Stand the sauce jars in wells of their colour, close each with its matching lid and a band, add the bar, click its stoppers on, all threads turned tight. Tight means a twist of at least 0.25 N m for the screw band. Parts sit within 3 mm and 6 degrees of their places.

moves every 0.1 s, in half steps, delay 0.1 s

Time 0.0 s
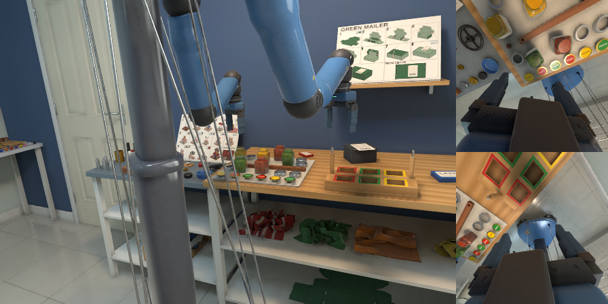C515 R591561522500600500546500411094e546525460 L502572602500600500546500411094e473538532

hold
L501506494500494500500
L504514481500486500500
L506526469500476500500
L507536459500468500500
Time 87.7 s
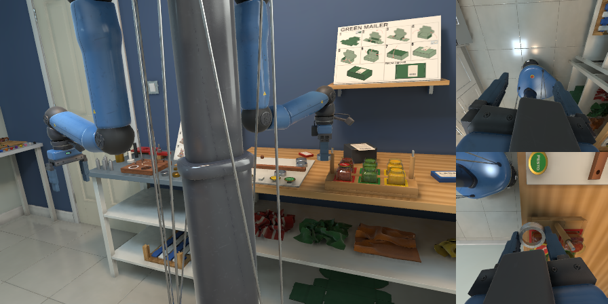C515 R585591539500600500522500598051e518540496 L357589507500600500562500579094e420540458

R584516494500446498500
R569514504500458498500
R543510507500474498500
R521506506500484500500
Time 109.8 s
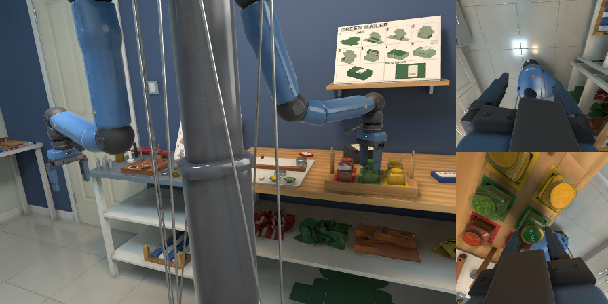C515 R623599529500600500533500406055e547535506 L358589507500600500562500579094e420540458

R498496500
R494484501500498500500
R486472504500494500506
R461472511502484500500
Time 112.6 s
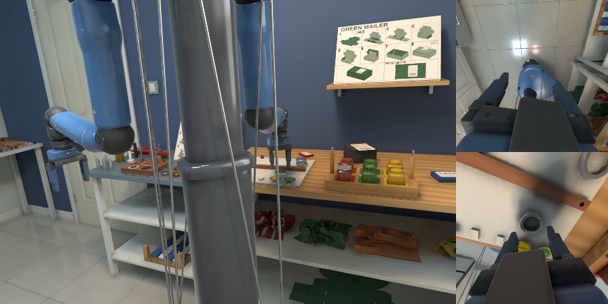C515 R548610578501600500600499509061e522539504 L358589507500600500562500579094e420540458

hold
hold
R500510504500500502500
R501520508
R501526510
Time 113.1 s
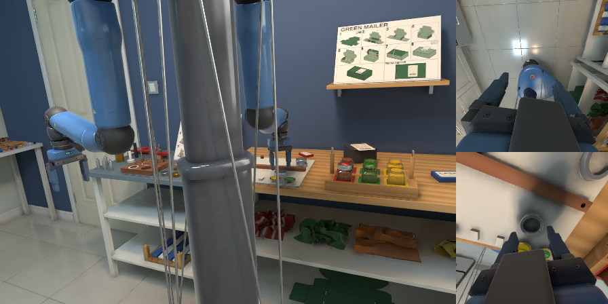C515 R548612579500600500600500509061e522539505 L357589507500600500562500579094e420540458

R501530510
R499528510
R499520508
R500510504
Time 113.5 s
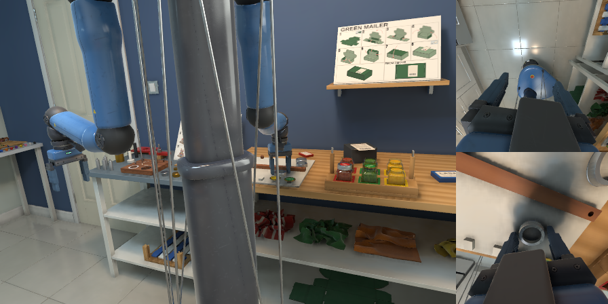C515 R548618581500600500600500509061e523539508 L358589507500600500562500579094e420540458

R500502500
hold
R500498498500502500483
R500500500
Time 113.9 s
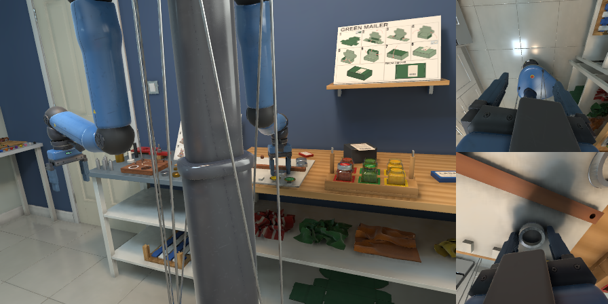C515 R548619582500600500600500508061e523539509 L358589507500600500562500579094e420540458

hold
hold
hold
hold
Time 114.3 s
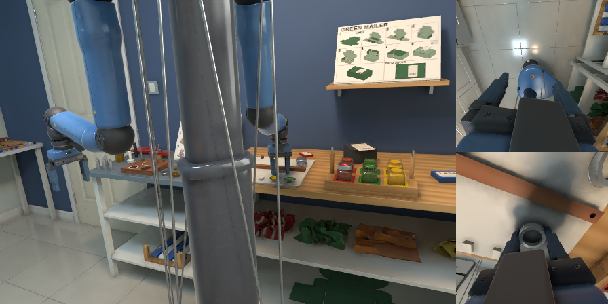C515 R548619582500600500600500508052e523539509 L358589507500600500562500579094e420540458

hold
hold
R504480496500496500500
R509460489500492500500
R526452467500480500500
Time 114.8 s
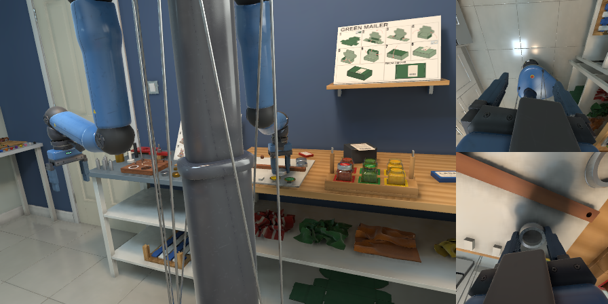C515 R549614581500600500599500511052e523539507 L358589507500600500562500579094e420540458

R544448445500466500500
R553446433500458500500
R558446429500456500500
R560446427498456500500
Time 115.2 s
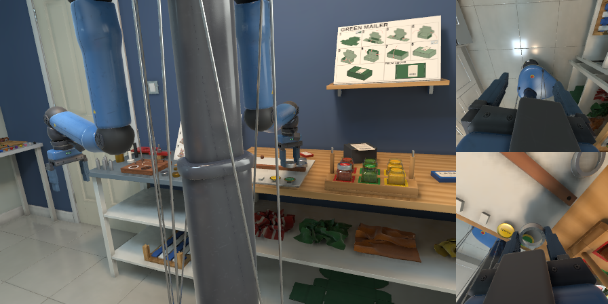C515 R558604569499600501593500536052e521540500 L358589507500600500562500579094e420540458

R560446429498454498500
R558446429498454498500
R558448429498456498500
R557460437500460498500
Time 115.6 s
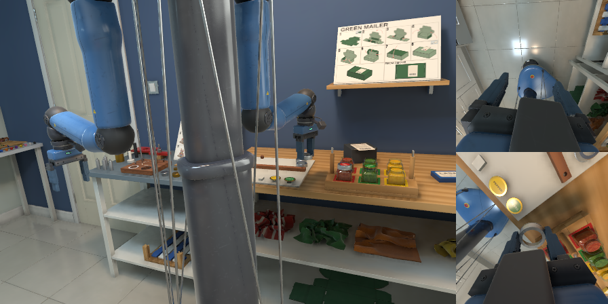C515 R571592553499600501576500565052e517540495 L358589507500600500562500579094e420540458

R554476449500464500500
R554490459498470500500
R555500467498472498500
R571510472500466498500
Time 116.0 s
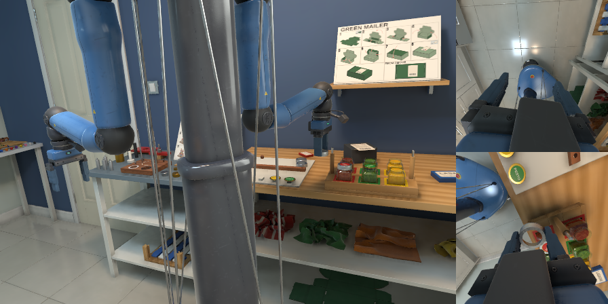C515 R585587542499600500554500584052e520540497 L357589507500600500562500579094e420540458

R591516471500460500500
R601518468500456500500
R601520468500454498500
R599518468500456498500
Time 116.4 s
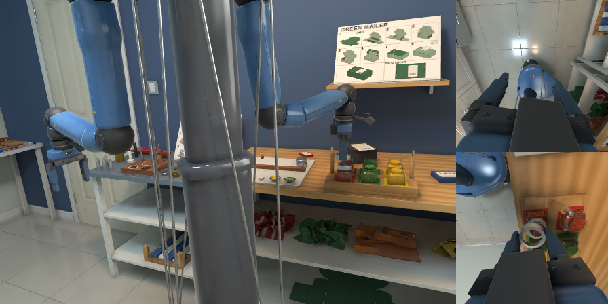C515 R606592535499600501523500597052e533538503 L358589507500600500562500579094e420540458

R593516471500460498500
R568512480500470498500
R539506489500482498500
R521502493500488498500
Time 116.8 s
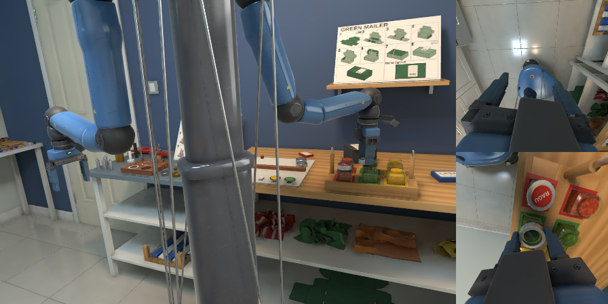C515 R621594530499600500500500600052e545535505 L358588507500600500562500579094e420540458

R512500497
R504500498500498500500
hold
R500500500
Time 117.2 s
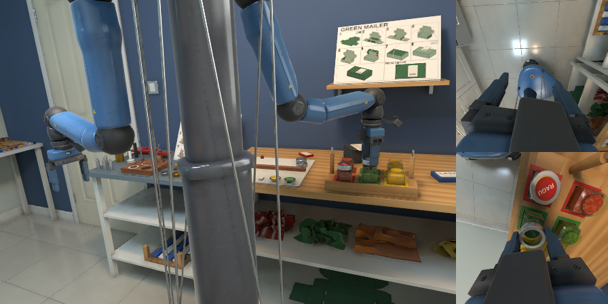C515 R623595529500600500497500600052e547535506 L357589507500600500562500579094e420540458

hold
hold
hold
R500500500
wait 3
R500504500
R500508500
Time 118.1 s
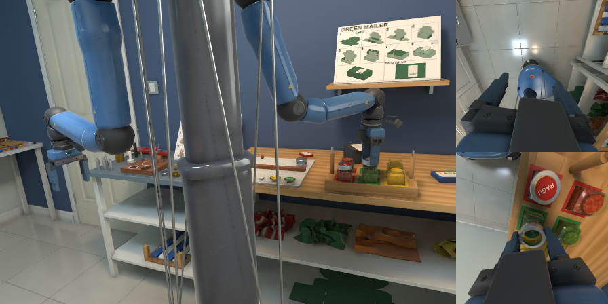C515 R623595529500600500497500600052e547535506 L358589507500600500562500579094e420540458

R500508500498500498500
R500508500
R500510500500500500500
R500510498
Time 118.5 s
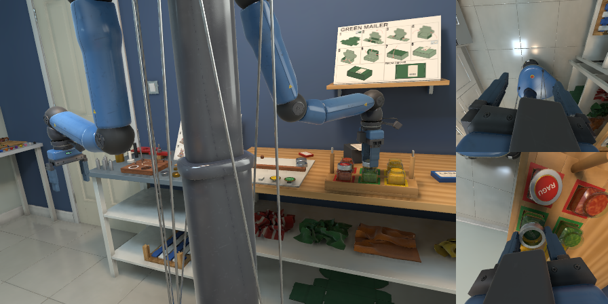C515 R623597530500600499497501600052e547535506 L358589507500600500562500579094e420540458

R500508498
R500508500
R500508500
R500508500
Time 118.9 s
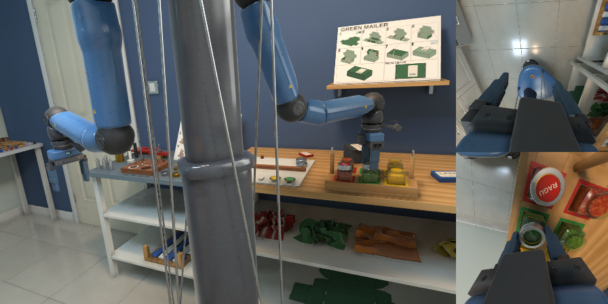C515 R623599529500600500497500600052e547535506 L358589507500600500562500579094e420540458

R500504500500500500490
hold
hold
hold
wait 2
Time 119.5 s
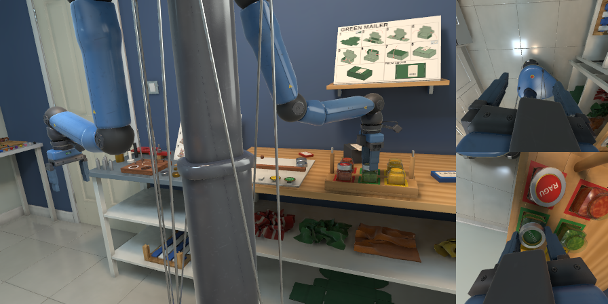C515 R623600529500600500497500600051e547535506 L357589507500600500562500579094e420540458

R500502500500528500500
R500502500500558500500
R500504500500582500500
R500504502500598500500
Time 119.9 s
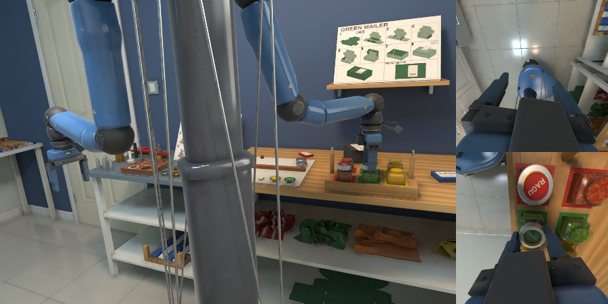C515 R623600529500600500527500596051e547535506 L357589507500600500562500579094e420540458

R500504502500604500500
R502504502500606500500
R502504502500608500500
R502504502500608500500
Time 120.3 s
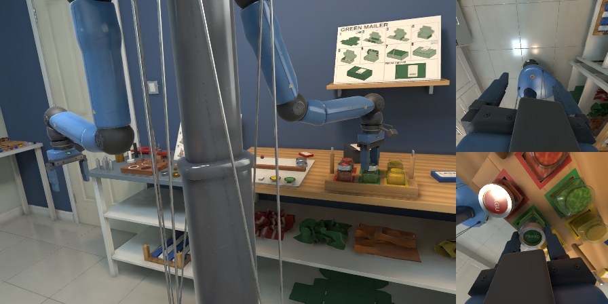C515 R623600529500600499592500539051e547535506 L357589507500600500562500579094e420540458

R502504502500606500500
R502504502500606500500
R502504502500606500500
R502504500500606498500
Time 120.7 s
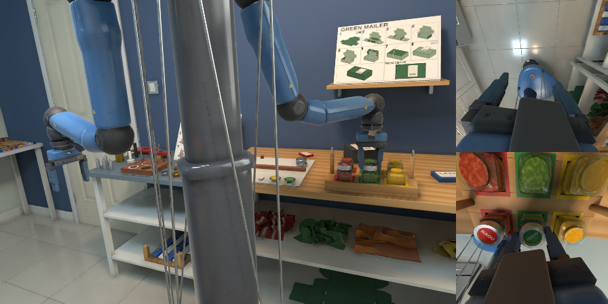C515 R623600529500600499595500470051e547535506 L357589507500600500562500579094e420540458

R502504500500608498500
R502504500500608500500
R502504500500606500500
R502504500500606498500
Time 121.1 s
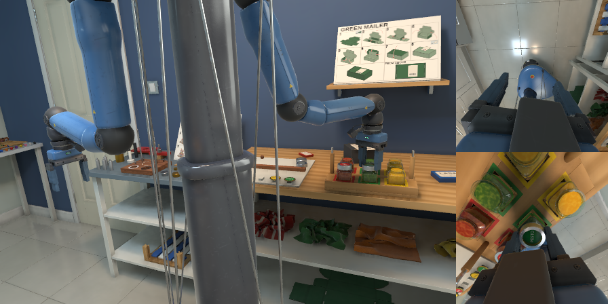C515 R623600529500600500543500410051e547535506 L357589507500600500562500579094e420540458

R502504500500608498500
R502504500500608500500
R502504500500606500500
R502504500498606500500
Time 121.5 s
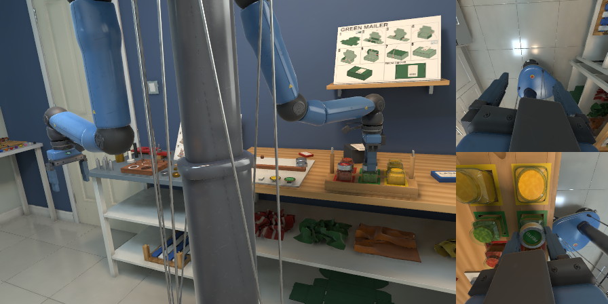C515 R623600529500600500455500411051e547535506 L357589507500600500562500579094e420540458

R502504500498606500500
R500504500500606500500
R500504500500606498500
R500504500500608500500
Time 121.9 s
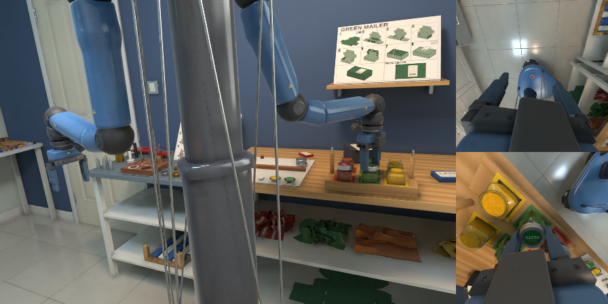C515 R623600529500600500408500462051e547535506 L357589507500600500562500579094e420540458

R500504500500608500500
R500504500500606500500
R500504500500606500500
R500504500500604500500
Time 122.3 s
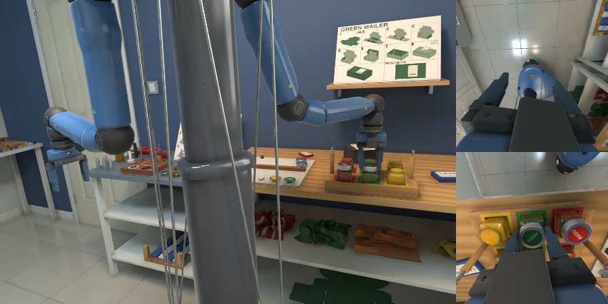C515 R623600529500600500414500550051e547535506 L357589507500600500562500579094e420540458

R500504500500590500500
R500504500500570500510
R500504500500538500508
R500504500500512500500
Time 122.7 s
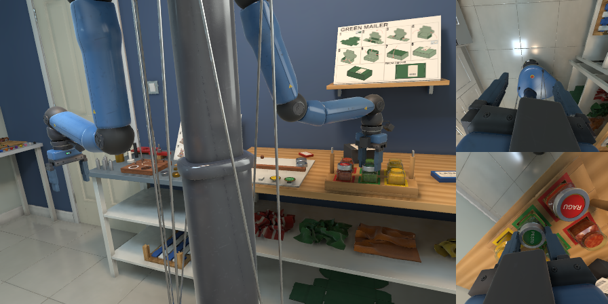C515 R623600529500600500448500586051e547535506 L357589507500600500562500579094e420540458

hold
hold
hold
R500500500500496500500
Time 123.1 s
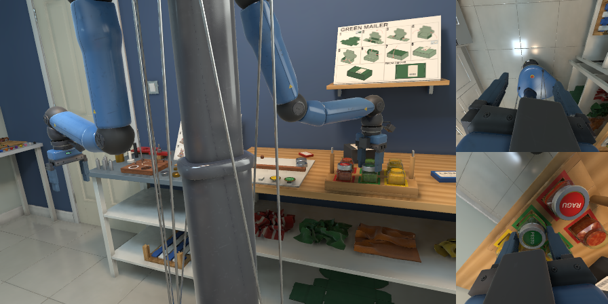C515 R623601529500600500450500587059e547535506 L358588507500600500562500579094e420540458

R500498500500468500500
R500498500500436500500
R500500500500418500500
R502500500500412500500
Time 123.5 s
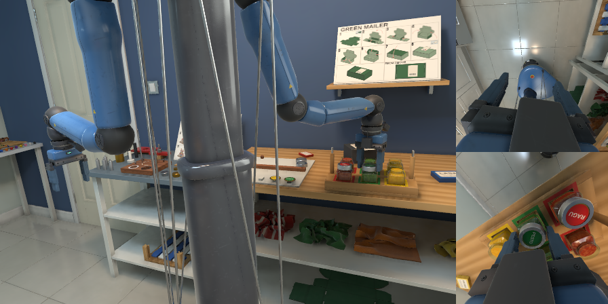C515 R623601529500600500419500559059e547535506 L357589507500600500562500579094e420540458

R502500500500410500500
R500500500500408500500
R500500500500408500500
R500498500500408500500
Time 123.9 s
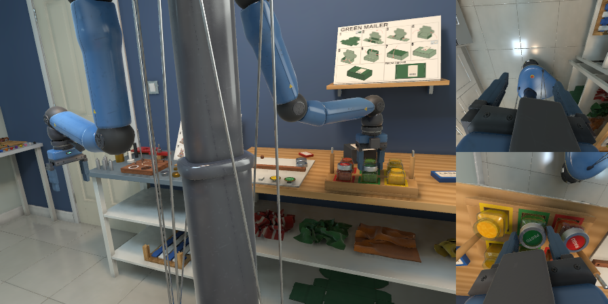C515 R623601529500600500400500493059e547535506 L358589507500600500562500579094e420540458

R500498500500408502500
R500500500500408502500
R502500500500408500500
R500500500500408500500
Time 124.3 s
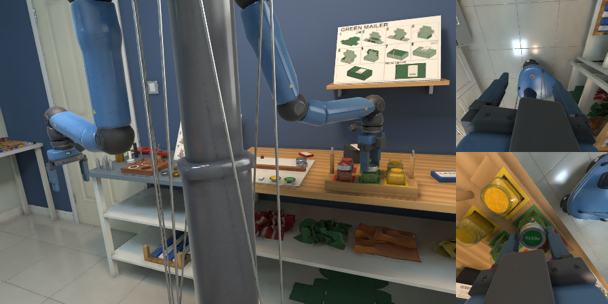C515 R623601529500600500429500429059e547535506 L358589507500600500562500579094e420540458

R500500500500408500500
R500500500500410500500
R500500500500416500500
R500498500500426500500
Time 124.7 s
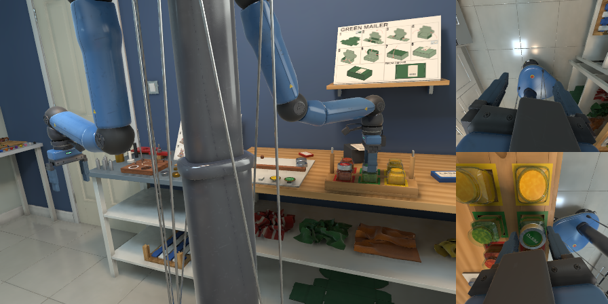C515 R623601529500600500490500400059e547535506 L358589507500600500562500579094e420540458

R500498500500454500500
R500500500
hold
R500500500500500500483
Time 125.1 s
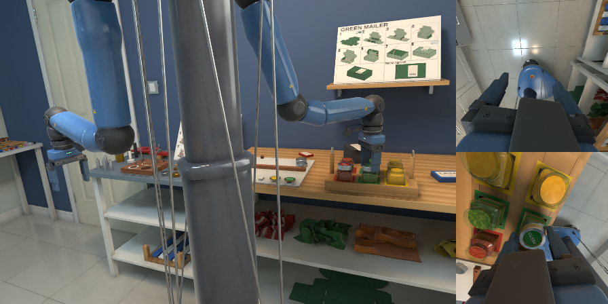C515 R623601529500600500511500401059e547535506 L358589507500600500562500579094e420540458

hold
hold
hold
hold
hold
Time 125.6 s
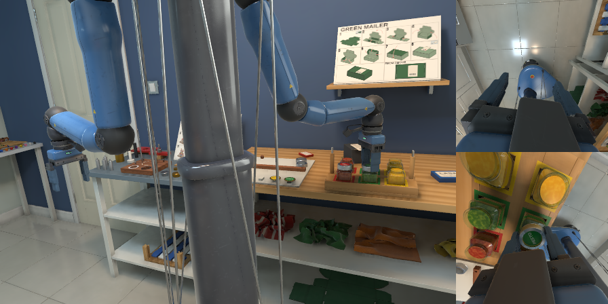C515 R623601529500600500511500401051e547535506 L358589507500600500562500579094e420540458

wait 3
R500500500500528500500
R500500500500558500500
R500500500500578500500
R500500500500590500500
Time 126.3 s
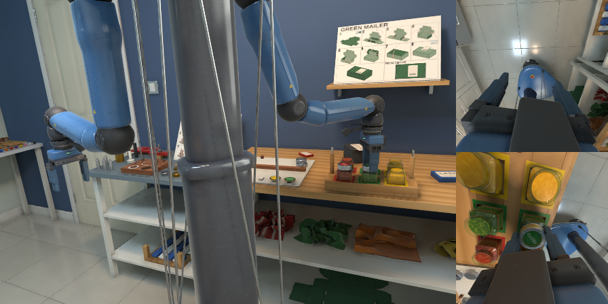C515 R623601529500600500489500401051e547535506 L358589507500600500562500579094e420540458

R500500500500594500500
R500500500500594500500
R500500502500594500500
R500500502500594500500
